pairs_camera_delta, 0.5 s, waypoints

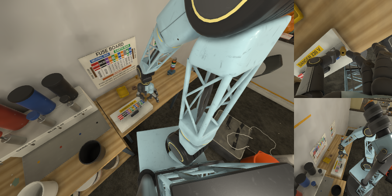R -10 -3 785, 0 55 83, 100 -1 1, 17, tips 0 -21 175, 30 95 177, 0 19 178, -30 94 176. Camera 757, 0 -55 -83

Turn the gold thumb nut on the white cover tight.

position x=+0 y=+1 z=-1 rotation rx=-0.1 ry=+21.6 rz=+32.8 grip=-15 thumb thumb_x=+0 thumb_y=+8 thumb_z=-3 index index_x=+0 index_y=+0 index_z=+0 middle middle_x=+0 middle_y=-16 middle_z=-6 ring ring_x=+0 ring_y=+0 ring_z=+0
